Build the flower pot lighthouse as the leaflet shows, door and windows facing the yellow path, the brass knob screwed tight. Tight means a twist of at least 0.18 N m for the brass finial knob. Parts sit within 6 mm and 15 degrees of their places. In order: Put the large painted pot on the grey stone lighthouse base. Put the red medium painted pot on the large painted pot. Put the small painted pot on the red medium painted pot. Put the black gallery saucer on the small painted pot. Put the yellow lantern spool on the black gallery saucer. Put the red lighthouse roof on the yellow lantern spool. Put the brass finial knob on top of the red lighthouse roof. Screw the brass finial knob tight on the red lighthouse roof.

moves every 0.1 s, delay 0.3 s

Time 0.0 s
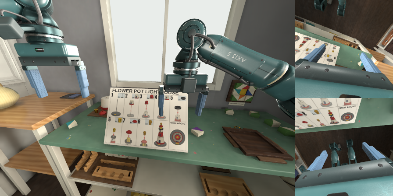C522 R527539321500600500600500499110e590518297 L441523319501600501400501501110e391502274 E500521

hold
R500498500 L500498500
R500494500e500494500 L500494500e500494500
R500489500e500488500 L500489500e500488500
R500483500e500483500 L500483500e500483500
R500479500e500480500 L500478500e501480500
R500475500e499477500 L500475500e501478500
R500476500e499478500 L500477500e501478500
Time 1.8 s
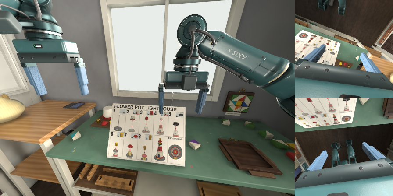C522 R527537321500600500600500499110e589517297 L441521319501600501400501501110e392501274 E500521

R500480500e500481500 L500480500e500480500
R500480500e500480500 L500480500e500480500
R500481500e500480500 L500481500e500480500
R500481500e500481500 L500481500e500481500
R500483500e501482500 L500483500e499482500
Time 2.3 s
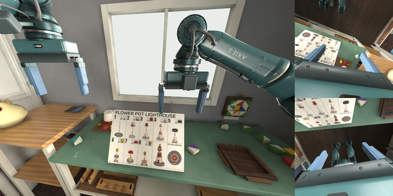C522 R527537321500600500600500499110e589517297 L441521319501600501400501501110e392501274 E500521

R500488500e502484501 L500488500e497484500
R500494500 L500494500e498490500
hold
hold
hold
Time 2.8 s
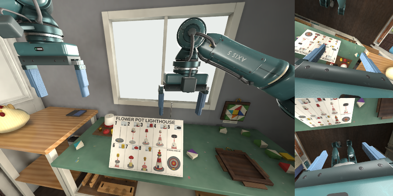C522 R527539321500600500600500499110e590519297 L441523319501600501400501502110e391502274 E500521

hold
hold
B500501498
B501504491
B501507482
B502511473
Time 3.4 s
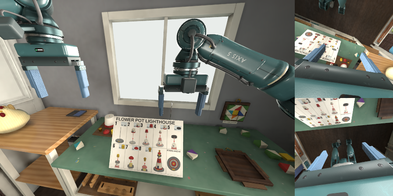C522 R527539321500600500600500499110e590518297 L441523319501600501400501501110e391502274 E500521

B502515464
B503518455
B503521448
B504524442
B505526436
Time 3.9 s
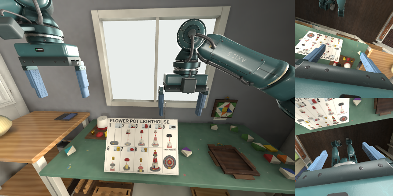C522 R527539321500600500600500499110e590518297 L441523319501600501400501502110e391502274 E500521

B506528431
B506530426
B506532422
B507532419
B507532419
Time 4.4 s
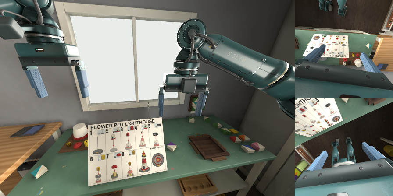C522 R527539321500600500600500499110e590518297 L441523319501600500400501501110e391502274 E500521

B507533419
B506533419
B506532421
B506531424
B506530427
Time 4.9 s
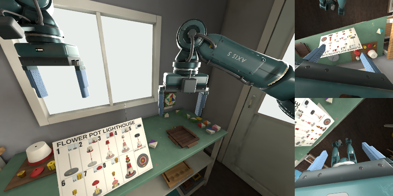C522 R527539321500600500600500499110e590518297 L441523319501600500400501502110e392502274 E500521

B506527432
B505525438
B504523444
B503519452
B503516459
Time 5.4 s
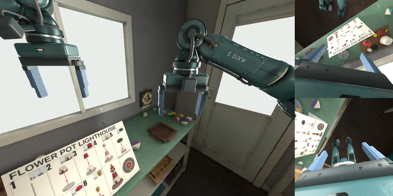C522 R527539321500600500600500499110e590518297 L441523319501600500400501501110e392502274 E500521

B502513467
B501510476
B501506485
hold
hold
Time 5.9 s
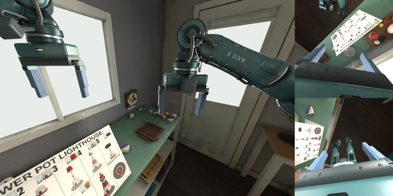C522 R527539321500600500600500499110e590518297 L441523319501600500400501501110e391502274 E500521

hold
hold
hold
hold
E502500
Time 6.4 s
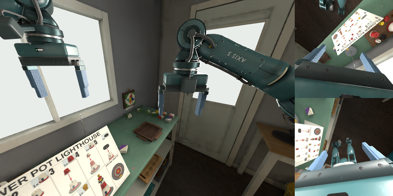C522 R527539321500600500600500499110e590518297 L441523319501600501400501502110e391502274 E500521

E516502
E542507
E576512
E608517
E631520
E644522
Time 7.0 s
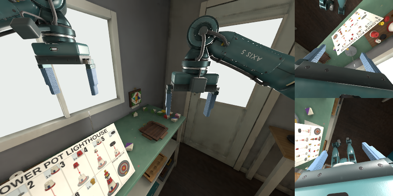C523 R541538316500600500599500484110e599518284 L455522326501600501401501516110e399501290 E508523

E644522
E631520
E608517
E575511
hold
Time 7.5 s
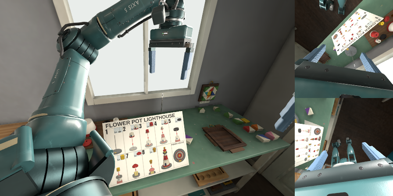C530 R588536266500600500563500422110e610515203 L532520331501600500437501578110e466499341 E550529

hold
hold
hold
hold
hold
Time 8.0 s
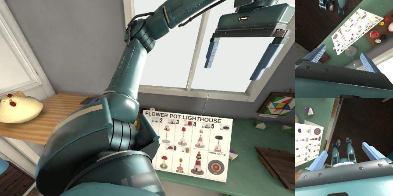C532 R595535242500600500541500409110e599515176 L557519320501600500459501591110e496498346 E565531

hold
L500500500501477500500e490485491
L500500500501455500500e484477485
L499499499501446500500
L500500500500445500500e492487491
L501500501500445500500
L500500500500446499500
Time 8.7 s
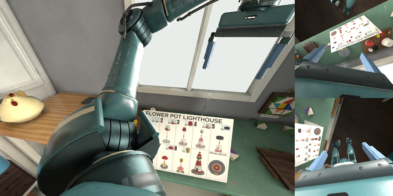C532 R595535242500600500540500408110e599515176 L557519319500600501419500558110e492492342 E565531

L500500499501445499500
L500500500501445500500
L500500500500446500500e498495495
L500500500500446500500e499498498
L500500500501445500500e500501500
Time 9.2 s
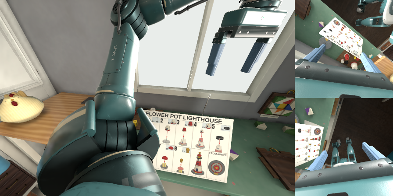C532 R595535242500600500540500408110e599515176 L557519319500600501405500470110e489488339 E565531

L499501500501449499500
L496506502500465499500e495507507
L491512506499482498500e491515516
L484522513499486496500e479522521
L477530517500484495500e471531526
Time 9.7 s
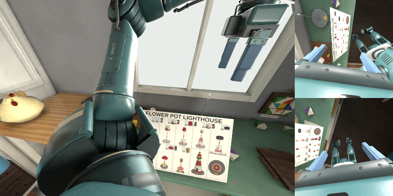C532 R595535242500600500540500408110e599515176 L556520320500600500474500403110e488487339 E565531

L473533518500482495500e471539527
L474533520500481496500e471542524
L474532522500481497500e472543520
L473530523501481497500e472545516
L472529524501481497500
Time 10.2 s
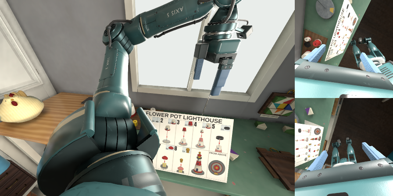C532 R595535242500600500540500408110e599515176 L546534327507600500501500400110e477500350 E565531

L472528524501481498500
L471528526501481499500
L471526527501481499500
L471525528501480499500
L471524528501481500500
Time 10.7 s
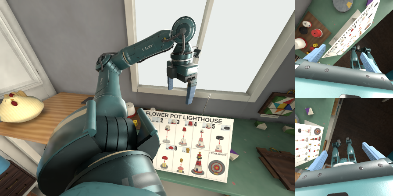C532 R595535242500600500540500408110e599515176 L531550340512599504536500407110e461524357 E565531

L473521527500482500500
L474519526500483500500
L473518528500483501500
L471518531500482501500e476508484
L470518533499481501500e475502483
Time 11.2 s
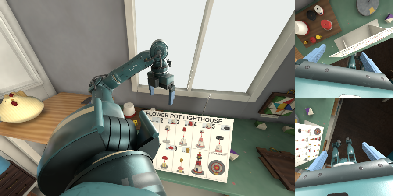C532 R595535242500600500540500408110e599515176 L515564356511599509569499428110e446549353 E565531

L469517534499481502500e477497484
L470516534499481501500e481493486
L470516534498481501500e482488487
L470516534498481501500e485484489
L470516535498481501500e488482491
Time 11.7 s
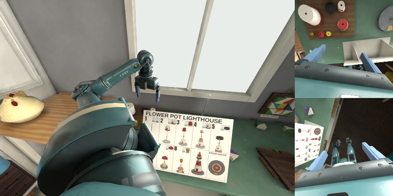C532 R595535242500600500540500408110e599515176 L499574375505599510590500456110e433550345 E565531

L470516535498481500500e493484495
L470515535498481500500e498492498
L471515534498481500500e502498502
L472516534498481500500e506500505
L470517535498481500500e508500507
